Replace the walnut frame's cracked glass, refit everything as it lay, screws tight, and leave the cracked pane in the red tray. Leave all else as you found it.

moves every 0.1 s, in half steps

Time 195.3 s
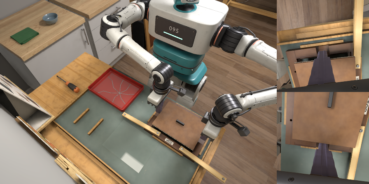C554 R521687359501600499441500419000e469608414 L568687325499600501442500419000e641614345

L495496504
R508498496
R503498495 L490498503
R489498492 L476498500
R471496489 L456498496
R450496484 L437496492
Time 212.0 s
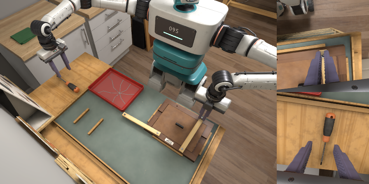C554 R396675413500600500440500420055e427610482 L572689351501600499581499442008e646614349

L500506500
L500506500
L500504500
hold
hold
L497502500
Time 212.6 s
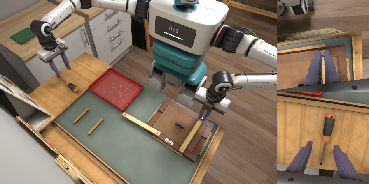C554 R396675413500600500440500420055e427610482 L572689351500600500581500442008e647615349

L496504502
L496504502
L496504502
L495504504
L495504504
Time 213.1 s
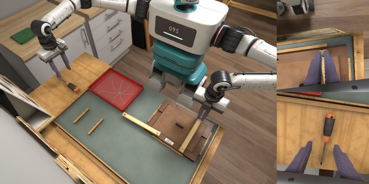C554 R396675413500600500440500420055e427610482 L571689351500600499581499442008e645614348

L495504504
L495504504
L499504502
L503504500
L507504497
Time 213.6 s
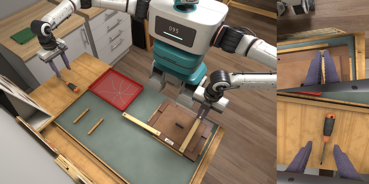C554 R396675413500600500440500420055e427610482 L570689352500600499581500442008e645614348

L507504497
hold
L498502499
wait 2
L500500500
hold
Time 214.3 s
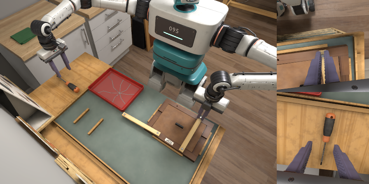C554 R396675413500600500440500420055e427610482 L571690351500600500581500442008e645614348

hold
hold
L500500500500500500514
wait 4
L500502500
hold
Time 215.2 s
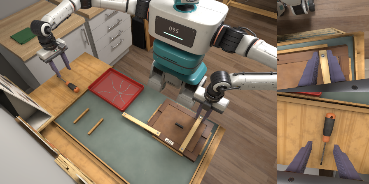C554 R396675413500600500440500420055e427610482 L571690351500600500581500442022e645614348

hold
hold
hold
L500490500
L500466500
L484448501
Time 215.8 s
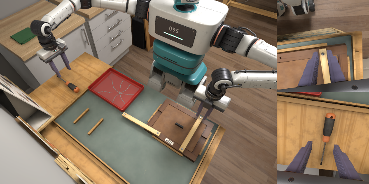C554 R396675413500600500440500420055e427610482 L570685351500600500581500442022e646614348

L453450504
L423462504
L401480505e396450460
L389494507e382456465
L384498508e378468475
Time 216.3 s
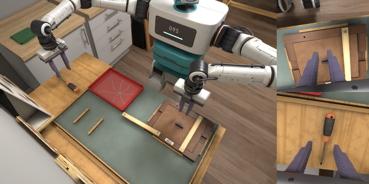C554 R396675413500600500440500420055e427610482 L546678353501600500581499442022e622602339

L384498508e381480484
L385498507e386484495
L385498507
L383498505
L383500505
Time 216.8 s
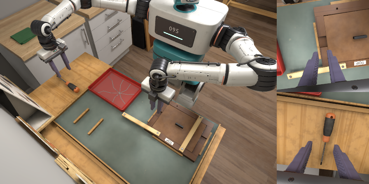C554 R396675413500600500440500420055e427610482 L514677355501600500581499442022e589599339

L383498505
L386498505e400506534
L389498505e402510541
L399498504e413516544
L422500503e435518537
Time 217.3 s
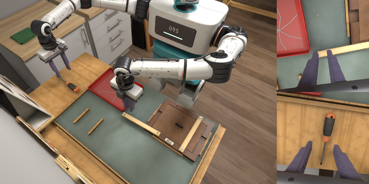C554 R396675413500600500440500420055e427610482 L484677358501600500581499442022e560602349

L450500499e460514525
L476500495e485506511
Le499500502
hold
L501500498
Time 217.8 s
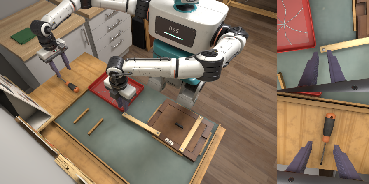C554 R396675413500600500440500420055e427610482 L480677357500600500581500442022e554604352

hold
hold
L500500497
hold
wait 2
L501526498
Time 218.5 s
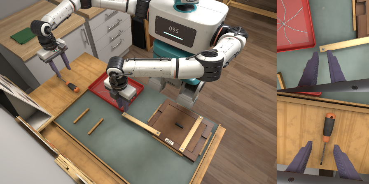C554 R396675413500600500440500420055e427610482 L480677357500600500581500442022e554604352

L501552498
L501556498
L501544498
L502534501e498510499
L500524500
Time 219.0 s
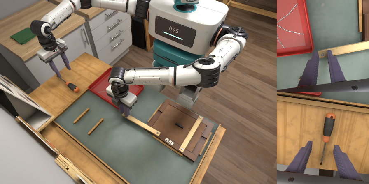C554 R396675413500600500440500420055e427610482 L480689357500600500581500442022e554610351

L500512500
hold
L500502500502500501485
hold
hold
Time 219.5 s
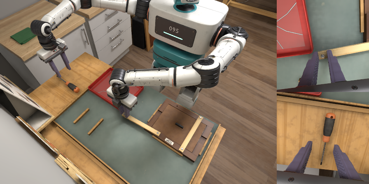C554 R396675413500600500440500420055e427610482 L480690357500600500581500442022e554610351

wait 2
L499502502500502500497
hold
L500502500500500500500
hold
L500498500
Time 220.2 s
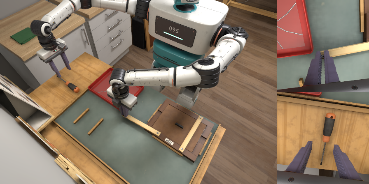C554 R396675413500600500440500420055e427610482 L480690357500600500581500441008e554610351

L500492500
L500488500
L502488504
L513494519
L527498534
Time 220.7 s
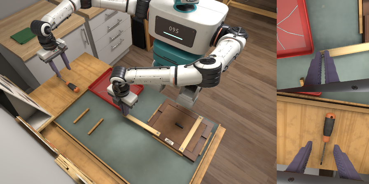C554 R396675413500600500440500420055e427610482 L481688358500600500581500441008e555609350

L538500544
L547500548e529478486
L554500545e531474488
L557500541
L558500536
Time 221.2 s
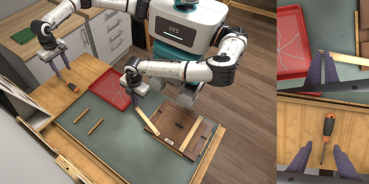C554 R396675413500600500440500420055e427610482 L494688371499600499581500441008e564603346

L561500531
L565498526
L567500520
L568500514
L570500508e548486488
